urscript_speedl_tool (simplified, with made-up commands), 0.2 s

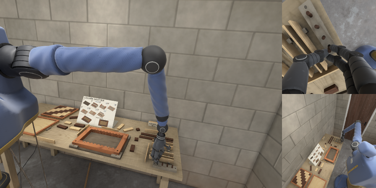R 187 728 776, -1 100 -1, -71 -1 -70, 0, tips 0 -12 175, 15 11 178, -15 2 175. Base. Camera 790, 3 29 96, 100 -9 0

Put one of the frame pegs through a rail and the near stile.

speedl(in_tool([-0.129, 0.080, -0.068, -0.02, 0.03, 0.00]), a=5)
rq_move(255)
set_thumb([0.000, 0.000, 0.000])
set_index([0.000, 0.000, 0.000])
set_middle([0.000, 0.000, 0.000])
set_base([0.000, 0.000, 0.00])
